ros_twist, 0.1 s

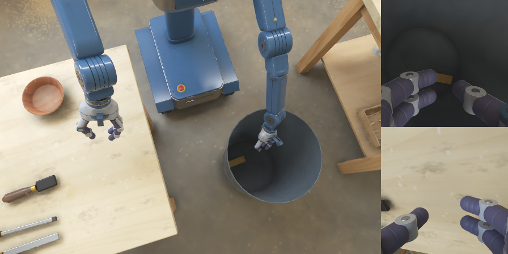R 569 -405 978, 30 -30 -91, 13 95 -27, 33, tips 0 -26 146, 12 25 147, -12 25 147. L 692 191 418, 40 -13 -91, 22 -95 24, 16, tips 0 17 145, 12 -16 146, -12 -16 147. Camera 795 -213 1733, -22 7 -97, 29 96 0

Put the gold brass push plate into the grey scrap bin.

right_twist: {linear: {x: 0.000, y: 0.000, z: 0.000}, angular: {x: 0.00, y: 0.00, z: 0.00}}
right_gripper: {position: 0.033}
right_thumb: {thumb_x: 0.000, thumb_y: 0.000, thumb_z: 0.000}
right_index: {index_x: 0.000, index_y: 0.000, index_z: 0.000}
right_middle: {middle_x: 0.000, middle_y: 0.000, middle_z: 0.000}
left_twist: {linear: {x: 0.001, y: -0.003, z: 0.146}, angular: {x: 0.00, y: 0.00, z: 0.00}}
left_gripper: {position: 0.042}
left_thumb: {thumb_x: 0.000, thumb_y: 0.000, thumb_z: 0.000}
left_index: {index_x: 0.000, index_y: 0.000, index_z: 0.000}
left_middle: {middle_x: 0.000, middle_y: 0.000, middle_z: 0.000}
